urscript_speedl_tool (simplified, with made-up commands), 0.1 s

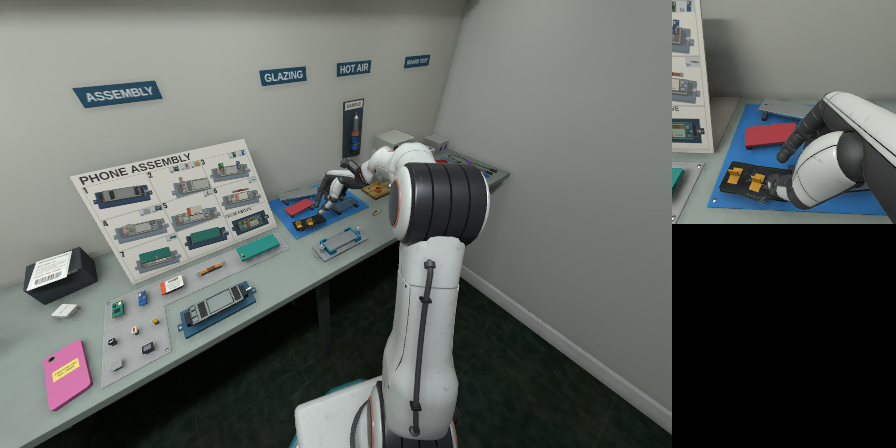R -59 513 695, -54 82 -21, -36 0 93, 7, tips 21 46 177, 22 87 179, 9 62 106, -14 57 94, -30 55 85. Camera 581, 0 65 76, 100 0 0

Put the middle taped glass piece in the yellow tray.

speedl(in_tool([0.015, -0.006, 0.040, -0.11, 0.00, 0.14]), a=5)
rq_move(241)
set_thumb([0.000, 0.000, 0.000])
set_index([0.000, 0.000, 0.000])
set_middle([0.000, 0.000, 0.000])
set_ring([0.000, 0.000, 0.000])
set_little([0.000, 0.000, 0.000])
